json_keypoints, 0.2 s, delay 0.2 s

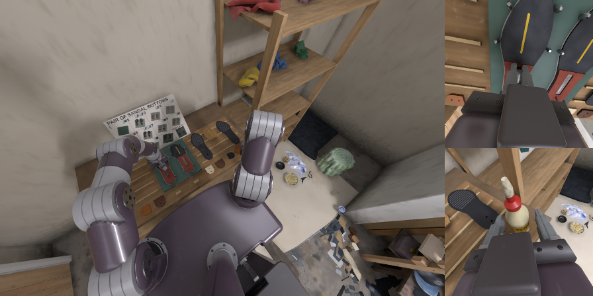R 327 -469 66, 60 -63 -50, -72 -69 0, 66. L 503 67 59, 6 0 -100, 0 -100 0, 11. Base. Camera -6 -23 906, 42 -29 -86, -56 -83 1
{"right": {"points": [255.2, -393.2, 125.4, 358.0, -438.9, 65.5, 295.8, -498.3, 65.9]}, "left": {"points": [496.1, 66.7, 178.5, 503.0, 51.6, 58.7, 503.0, 82.6, 58.8]}, "base": [0.0, 0.0, 0.000]}

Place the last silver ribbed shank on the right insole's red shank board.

{"right": {"points": [275.2, -413.1, 110.4, 377.9, -458.7, 50.1, 315.7, -518.1, 50.4]}, "left": {"points": [496.3, 67.7, 170.4, 503.1, 57.6, 50.6, 503.1, 78.1, 50.6]}, "base": [-0.2, 0.1, 0.000]}
